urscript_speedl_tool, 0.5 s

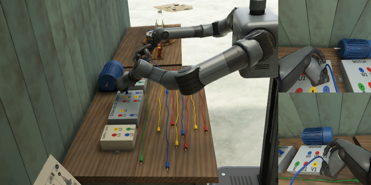R -54 709 1687, -11 77 -63, -93 14 33, 9, tips 17 28 108, 26 64 109, 6 44 75, -13 41 67. L -141 718 1433, 4 77 64, 99 -14 10, 9, tips 17 -29 108, 26 -64 109, 6 -44 75, -13 -40 67. Base. Camera 814, -5 47 88, 100 10 0

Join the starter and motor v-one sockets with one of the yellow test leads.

speedl(in_tool([0.029, -0.040, -0.114, -0.19, -0.69, -0.04]), a=5) # right
rq_move(229) # right
set_thumb([0.000, 0.000, 0.000]) # right
set_index([0.000, 0.000, 0.000]) # right
set_middle([0.000, 0.000, 0.000]) # right
set_ring([0.000, 0.000, 0.000]) # right
speedl(in_tool([-0.025, 0.049, -0.167, 0.18, -0.70, -0.03]), a=5) # left
rq_move(228) # left
set_thumb([0.000, 0.000, 0.000]) # left
set_index([0.000, 0.000, 0.000]) # left
set_middle([0.000, 0.000, 0.000]) # left
set_ring([0.000, 0.000, 0.000]) # left
set_base([0.000, 0.000, 0.000])
